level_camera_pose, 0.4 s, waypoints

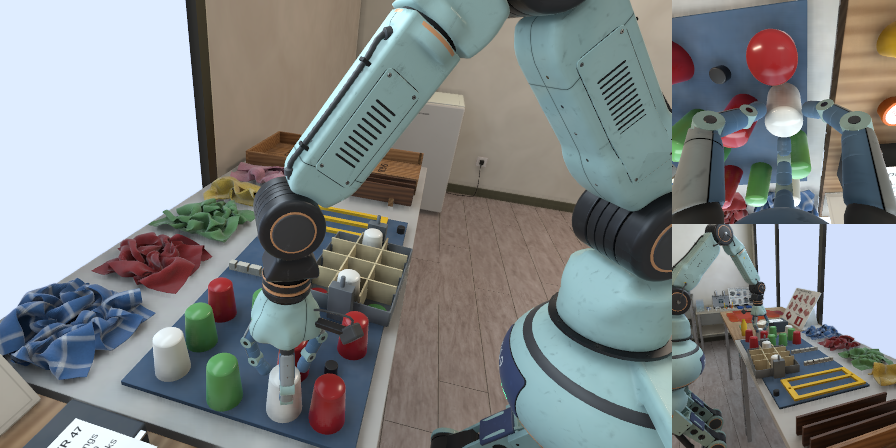R -37 452 384, 0 100 0, -78 0 -63, 46, tips 0 -31 146, 27 16 146, -27 16 146. Base. Camera 1331, 4 47 88, 100 -8 0
R491613346500600500422500437046t500500500i500500500m500500500 B500500500

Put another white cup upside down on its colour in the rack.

R491613346500600500423500436026t500504500i494497499m505497499
